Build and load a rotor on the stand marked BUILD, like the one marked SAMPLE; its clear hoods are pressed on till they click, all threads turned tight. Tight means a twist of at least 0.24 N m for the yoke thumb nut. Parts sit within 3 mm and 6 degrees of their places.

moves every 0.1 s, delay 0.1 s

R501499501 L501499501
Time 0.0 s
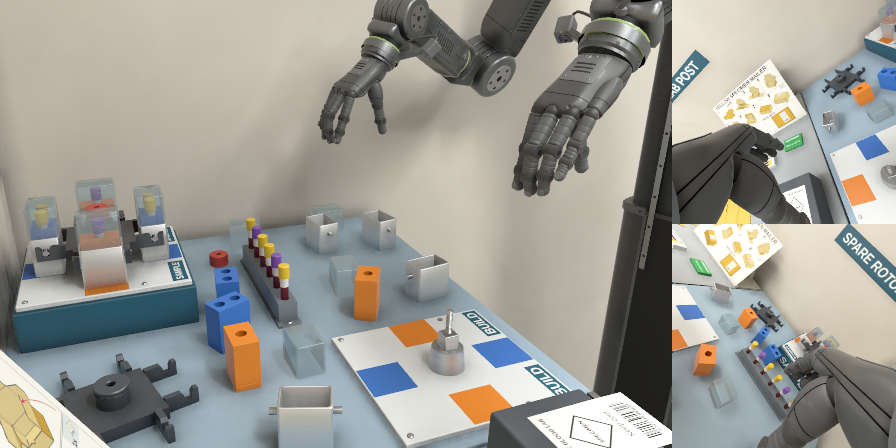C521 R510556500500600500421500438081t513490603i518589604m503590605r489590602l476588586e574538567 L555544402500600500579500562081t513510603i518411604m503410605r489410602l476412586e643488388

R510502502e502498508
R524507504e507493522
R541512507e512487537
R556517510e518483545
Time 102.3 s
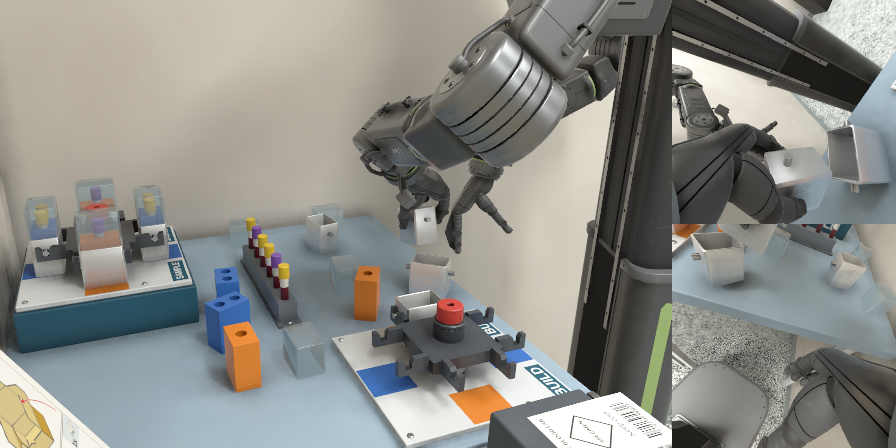C521 R568612522538590478408539500081t513490603i518589604m503590605r489590602l476588586e635529556 L532590492482587545408502461034t511486604i519439605m506439605r491464547l482465543e536528400

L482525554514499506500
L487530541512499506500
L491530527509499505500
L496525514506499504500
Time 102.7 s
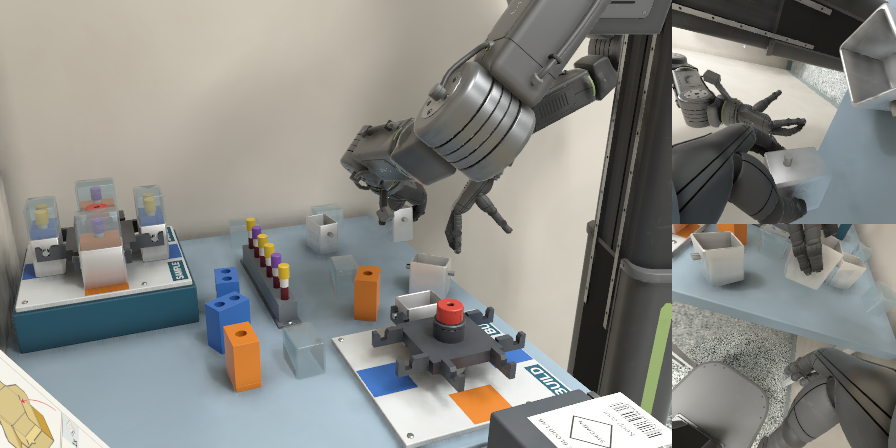C521 R568612522538590478408539500081t513490603i518589604m503590605r489590602l476588586e635529556 L526598509477578558408502461034t511486604i519439605m506439605r491464547l482465543e537536414

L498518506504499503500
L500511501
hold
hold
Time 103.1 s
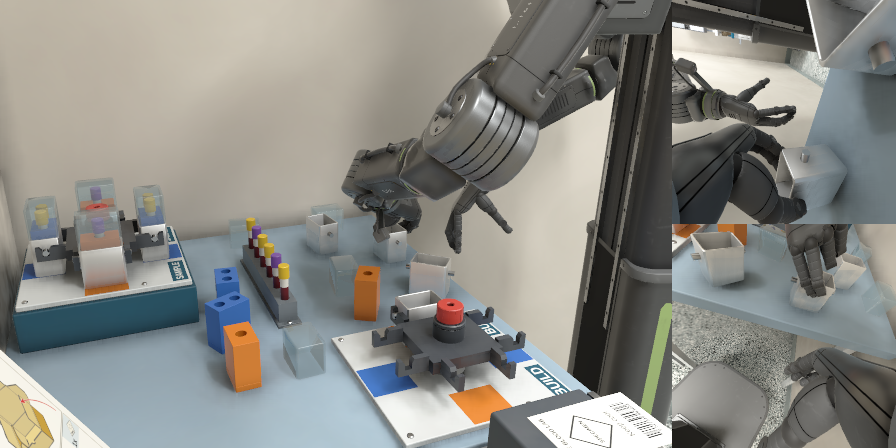C521 R568612522538590478408539500081t513490603i518589604m503590605r489590602l476588586e635529556 L525604512474575561408501460034t511486604i519439605m506439605r491464547l482465543e539538416

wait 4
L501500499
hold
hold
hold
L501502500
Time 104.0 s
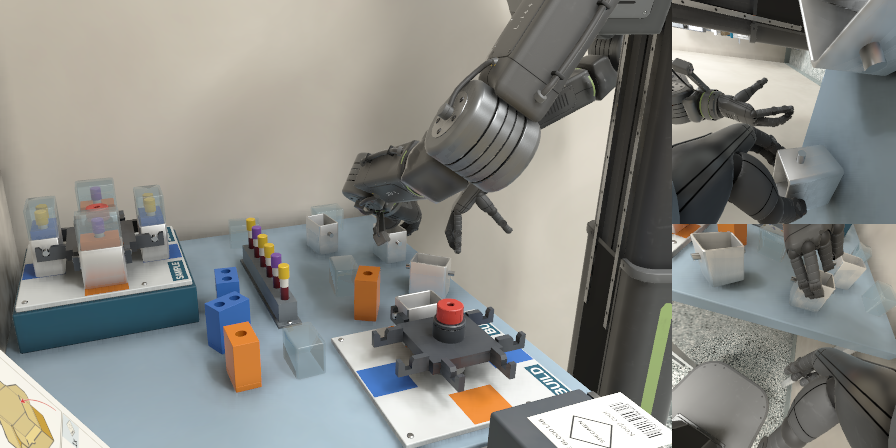C521 R568612522538590478408539500081t513490603i518589604m503590605r489590602l476588586e635529556 L525604512474575561408501460034t511486604i519439605m506439605r491464547l482465543e539538416

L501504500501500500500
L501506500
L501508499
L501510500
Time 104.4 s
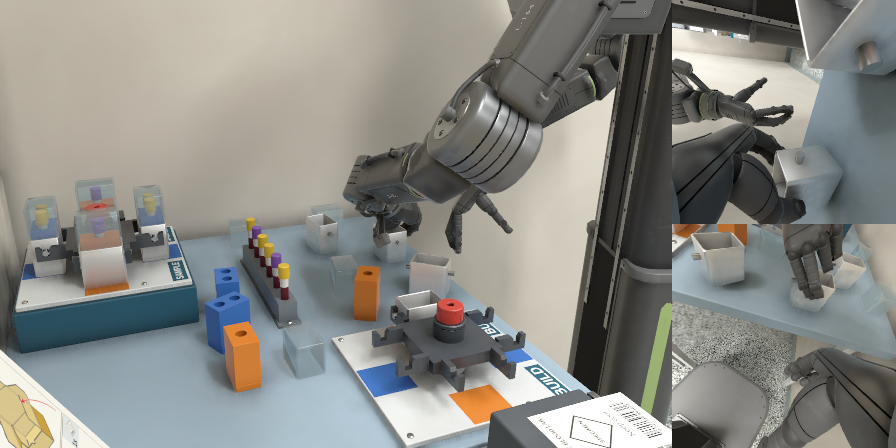C521 R568612522538590478408539500081t513490603i518589604m503590605r489590602l476588586e635529556 L525605511474574562409502460034t510486604i519439605m506439604r491464547l482465543e540539416

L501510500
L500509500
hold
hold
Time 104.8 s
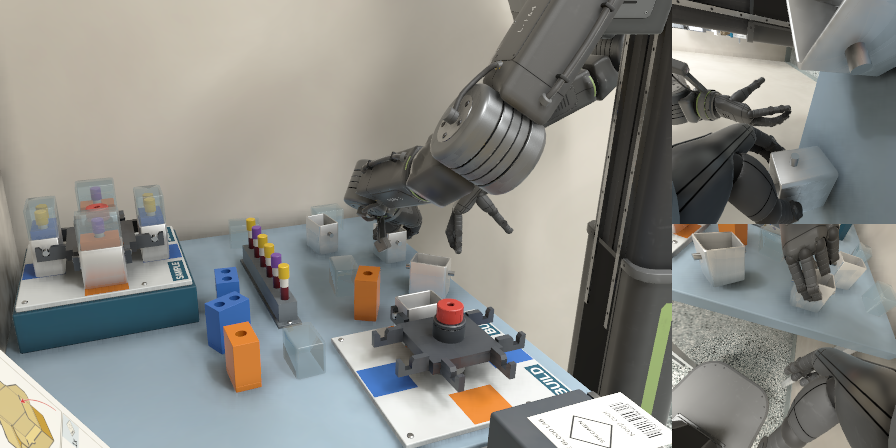C521 R569612522538590478408539500081t513490603i518589604m503590605r489590602l476588586e635529556 L525606511474574562409502459034t507486604i519439605m505439604r491464547l482465543e541539417

Lt509473493
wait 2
Lt505486498i500506499m500507498
L500505501t499500500i500501500m500501500
L500504501t500501500i500499500m500499500
L500500500t500501500i500498500m500498500
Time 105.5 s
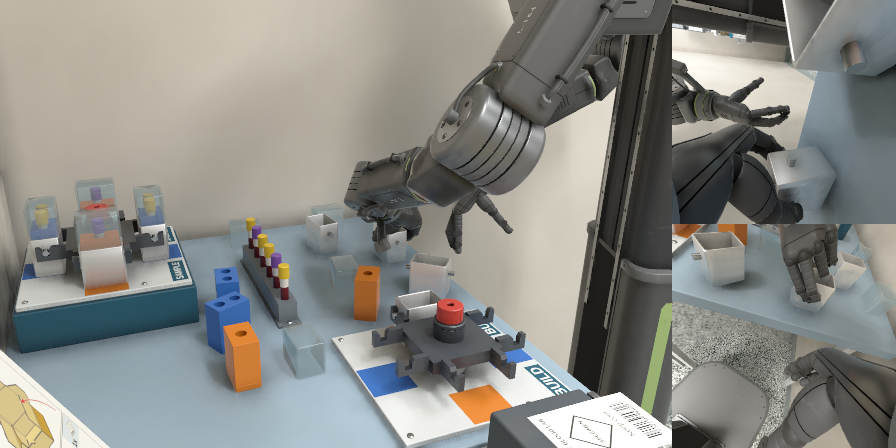C521 R568612522538590478408539500081t513490603i518589604m503590605r489590602l476588586e635529556 L525607511474574562409502460037t506488604i519439605m506438605r491464547l482465543e541540417

L502493495t500501500i500498500m500498500
L505486490t500502500i500497500m500497500
L506480487t502507500i500492500m500492500r500501503l500501503
L507477486t504508500i501489500m500490500e495488478
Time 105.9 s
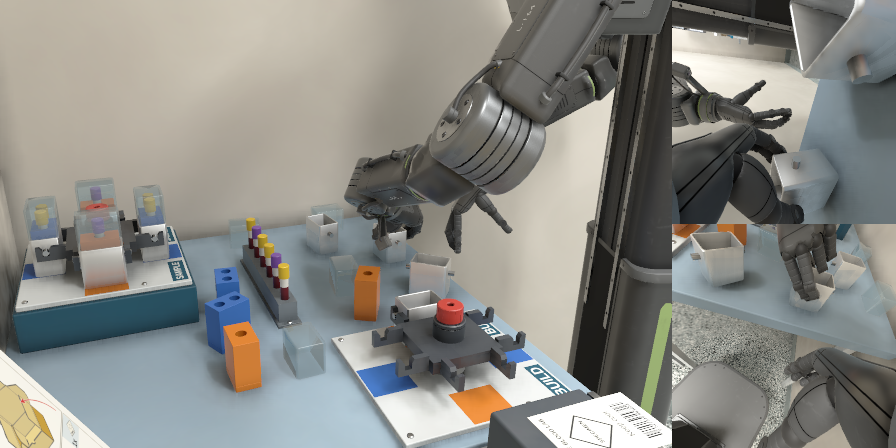C521 R568612522538590478408539500081t513490603i518589604m503590605r489590602l476588586e635529556 L526604509474574562409502460044t507491604i519434605m506434605r491464548l482465543e540538413

L506477487t505506500r500501506l501502505e495488479
L505479488r500501504l500500503
L504484490m500498501r500500503l500500502
L503489493t501500501r500500502l500500501
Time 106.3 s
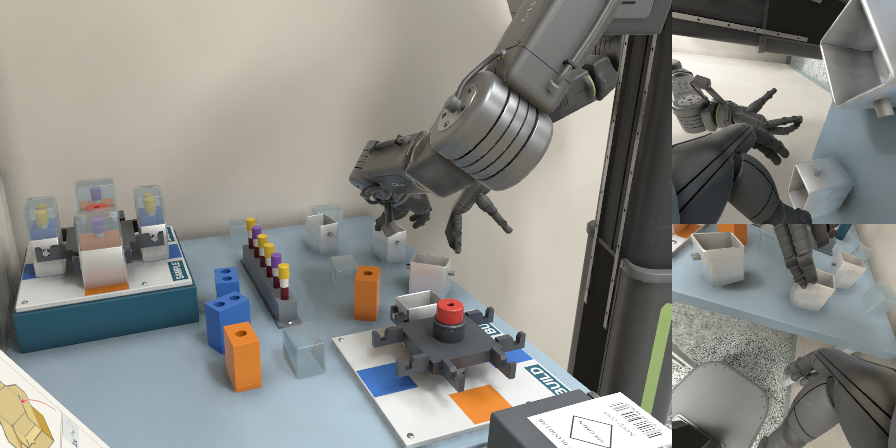C521 R568612522538590478408539500081t513490603i518589604m503590605r489590602l476588586e635529556 L527597505474574562409501460058t512497604i520426605m506426605r491466553l481466548e539534407

L502494496
Ll501500501
L501499500r500500501
hold
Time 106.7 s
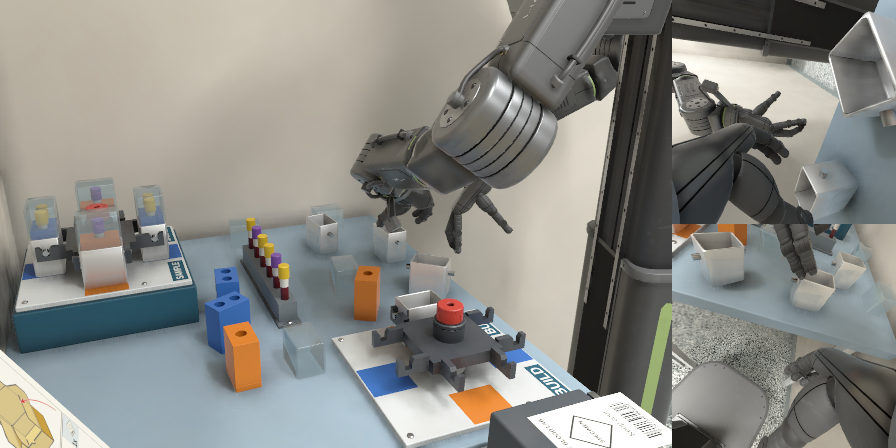C521 R568612522538590478408539500081t513490603i518589604m503590605r489590602l476588586e635529556 L528595504474574562408502460059t512497605i520426605m506425606r491466555l482467549e539534405

Lr500501501l500501501
hold
L500499501497500499500t500501500
L499497503493500497500t501494500i500504500m500504499r500500499
L498495506488501495500t500500499i500501500m500501500r500499500
L496494509484501493500t500497500i500503500m500503500
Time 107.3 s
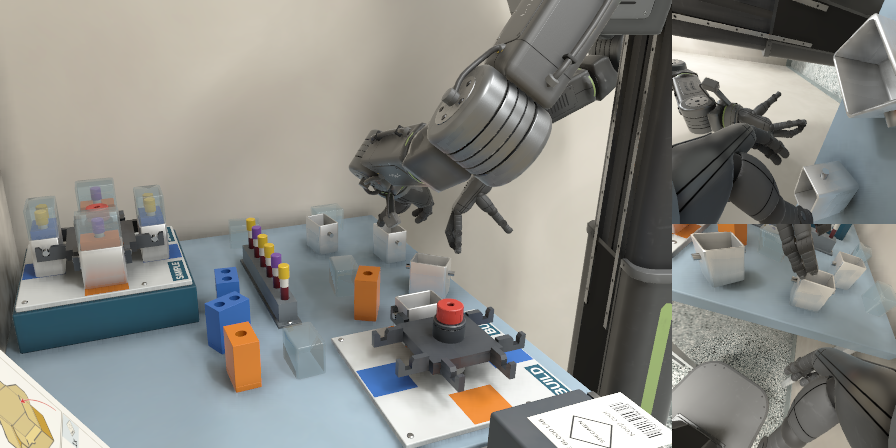C521 R568612522538590478408539500081t513490603i518589604m503590605r489590602l476588586e635529556 L528594505477580555408502460054t513494605i520428605m506427605r491466555l482467550e537533407

L495494511480501492500t500501500i500499500m500499500r500500501
L495494512478500491500
L495494512478500491500
L495496513478500491500i500499500
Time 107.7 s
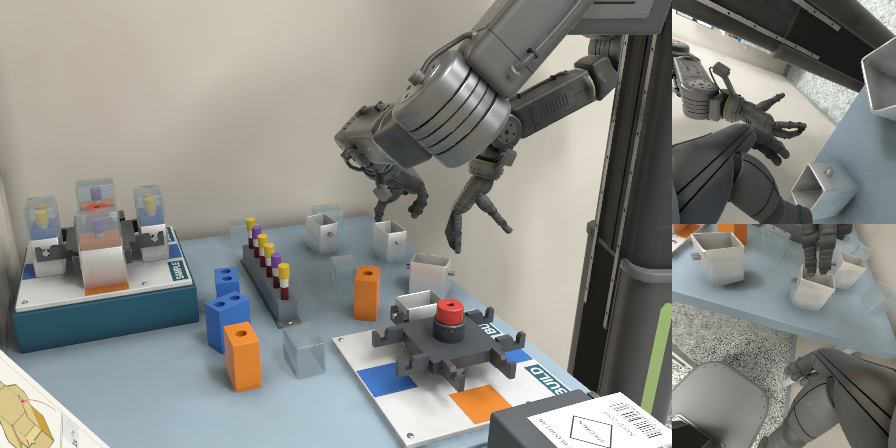C521 R568612522538590478408539500081t513490603i518589604m503590605r489590602l476588586e635529556 L526593508485592537408501460055t513494605i520427605m506427605r492466556l482467550e528530417

L495498512478500491500
L495501511478500492500
L496503509480501493500
L498504507483501494500
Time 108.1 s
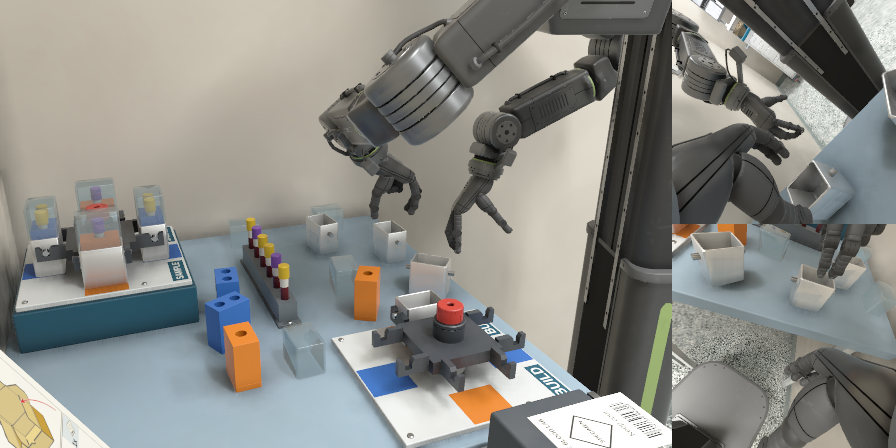C521 R568612522538590478408539500081t513490603i518589604m503590605r489590602l476588586e635529556 L525594511495599514408501460055t513495605i520427605m506427605r492466556l482467550e522528431

L499504504487500495500
L500503502491500496500
L501502500
hold
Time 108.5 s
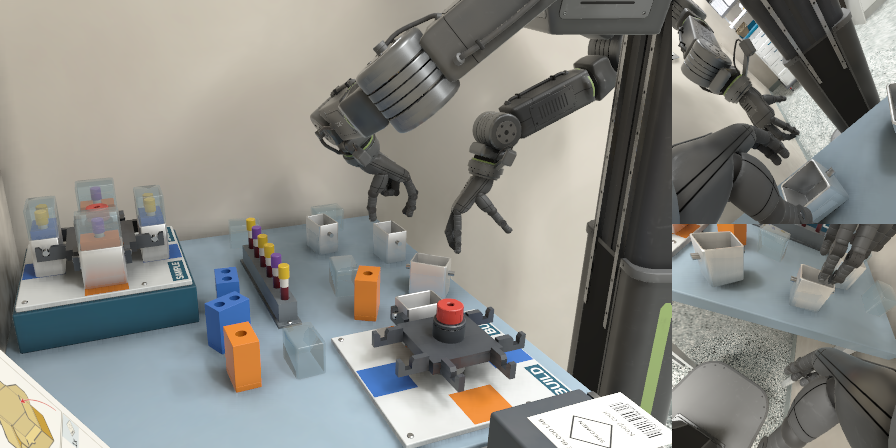C521 R568612522538590478408539500081t513490603i518589604m503590605r489590602l476588586e635529556 L524595512500600501408501461055t513495605i520427605m506426605r492466556l482467550e521527438

L501500499499500500500
hold
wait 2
L501506500t500499500i500501500m500501500
L501512500500501501500t500490500i500505500m500505500r500500498l501500499
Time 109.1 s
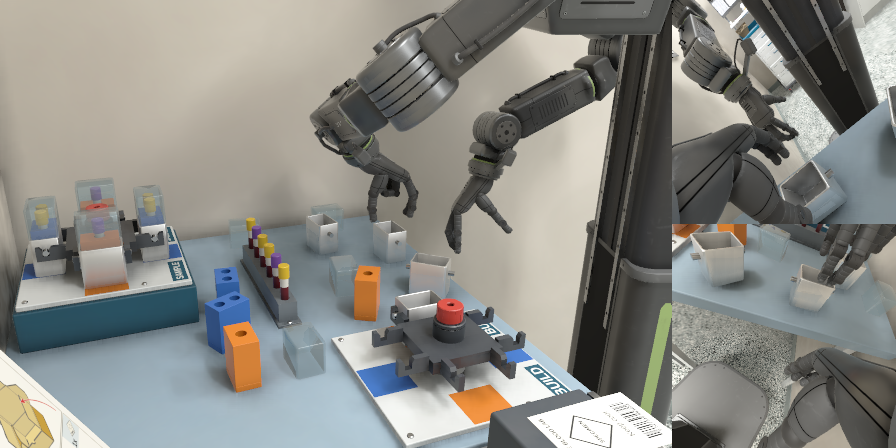C521 R568612522538590478408539500081t513490603i518589604m503590605r489590602l476588586e635529556 L524596512500600500408501461055t513495605i520427605m506427605r492466556l482467550e522527439

L501516500t500498500i500501500m500501500r500500499l501500500
L501516500t501489499i500506500m500506499r500500498l500500499
L501513500t500504500i500499500m500499500r500500501l500500501
L501509499
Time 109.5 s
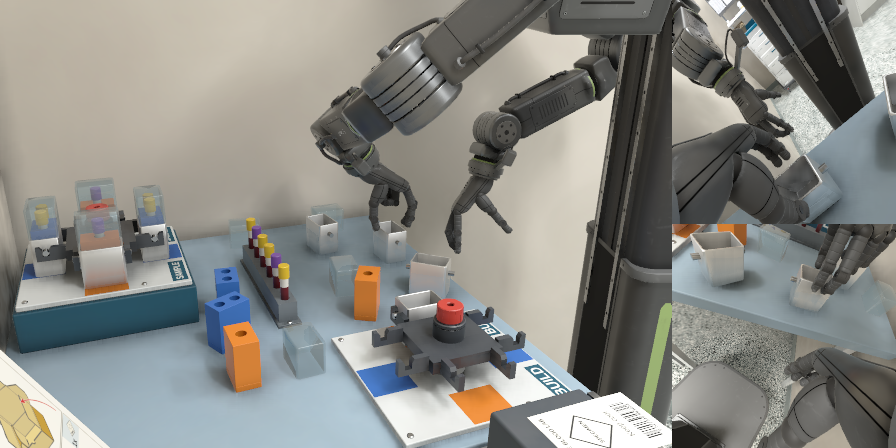C521 R568612522538590478408539500081t513490603i518589604m503590605r489590602l476588586e635529556 L524601512500600500408500461043t513487605i520431605m506431605r492466555l482467549e523529441

Lr500500501
L501502499
hold
hold
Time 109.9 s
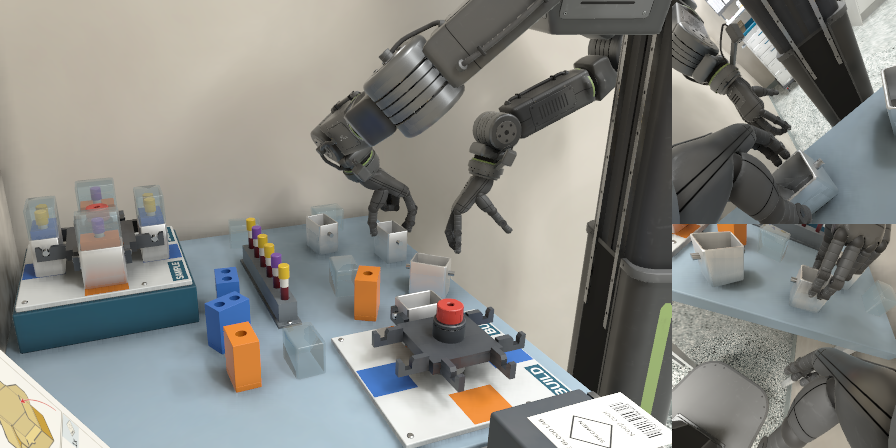C521 R568612522538590478408539500081t513490603i518589604m503590605r489590602l476588586e635529556 L524602512500600500408500461052t512493605i520429605m506429605r492466556l482467550e524529442

hold
Lt500496500i500505500m500505500
hold
Li500505500m500505500
Lt500497500i500505500m500505500
Lt500497500i500505500m500505500
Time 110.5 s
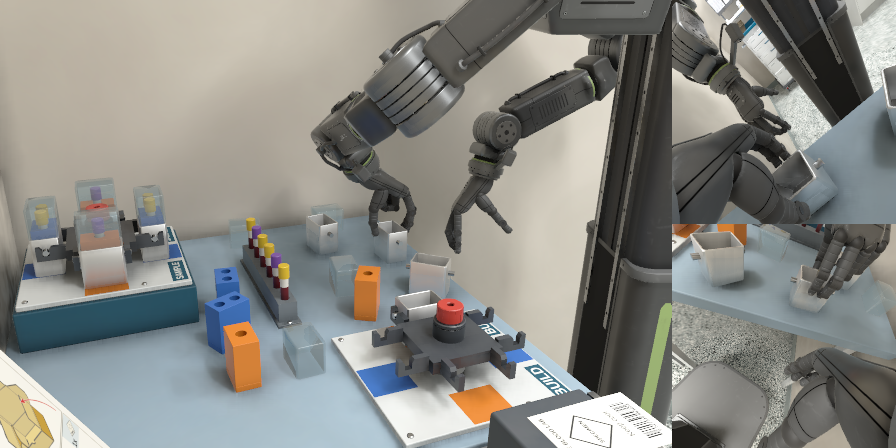C521 R568612522538590478408539500081t513490603i518589604m503590605r489590602l476588586e635529556 L524602512500600500408500461043t513489605i520434605m506434605r492466556l482467550e524529442

Lt500496500i500505500m500505500
Lt500496500i500505500m500505500
Lt500495499i500502499m500502499
Lt501485497i499506499m499505498r500500498l500500498
Lt502476494i499510497m499510496l501500498
